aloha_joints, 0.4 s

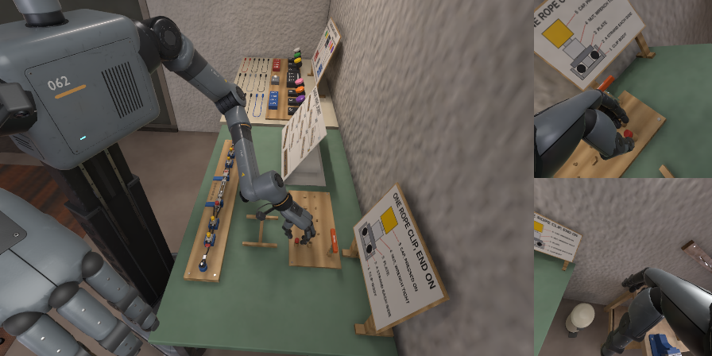R joints 26 51 8 138 55 -115 40, 477 -283 532, 0 0 -100, 100 0 0, 96, tips 17 -13 122, 29 106 123, 6 107 125, -18 107 121. L joints 15 42 -57 93 -2 -53 79, 531 197 61, 0 0 -100, -99 -16 0, 27, tips 17 -26 124, 25 -68 125, 6 -69 124, -13 -40 67. Torso joints 864. Base. Camera 671 -299 794, -34 65 -68, 88 47 2
[0.270, 0.738, -0.997, 1.615, -0.031, -0.930, 1.371, 0.28, 0.017, -0.026, 0.124, 0.025, -0.068, 0.125, 0.006, -0.069, 0.124, -0.013, -0.040, 0.067, 0.460, 0.888, 0.132, 2.404, 0.960, -2.003, 0.701, 1.00, 0.017, -0.013, 0.122, 0.029, 0.106, 0.123, 0.006, 0.107, 0.125, -0.018, 0.107, 0.121, 0.864, 0.000, 0.000, 0.000]

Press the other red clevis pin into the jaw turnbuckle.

[0.277, 0.720, -1.020, 1.559, -0.053, -0.895, 1.400, 0.28, 0.017, -0.025, 0.124, 0.025, -0.068, 0.125, 0.006, -0.069, 0.124, -0.013, -0.040, 0.067, 0.459, 0.888, 0.132, 2.404, 0.960, -2.003, 0.700, 1.00, 0.017, -0.013, 0.122, 0.029, 0.106, 0.124, 0.006, 0.107, 0.125, -0.018, 0.107, 0.121, 0.864, 0.000, 0.000, 0.000]
